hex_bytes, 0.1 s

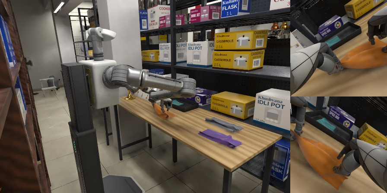R 139 546 1432, -6 99 9, 84 0 54, 17, tips 15 28 134, 16 74 135, 7 47 80, -11 43 71. L 48 526 1565, 6 99 -9, -84 0 -54, 0, tips 17 -42 135, 18 -57 136, 7 -48 68, -11 -47 60. Base. Camera 597, -2 28 96, 100 6 0

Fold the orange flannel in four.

7FB7FD82B800800800D72800800800800800800800800800800800800800800800800800800FEA800800800800800800800800800800800800800800800
